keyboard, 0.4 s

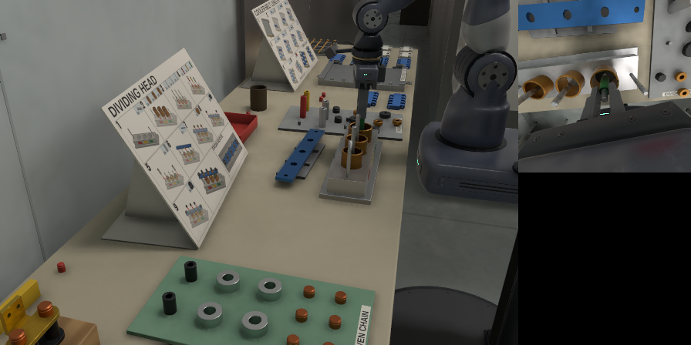R 243 431 1161, 0 100 -1, 11 1 99, 17. Base. Camera 551, 0 46 89, 100 1 0

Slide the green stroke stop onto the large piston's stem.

> f22 s1 x8
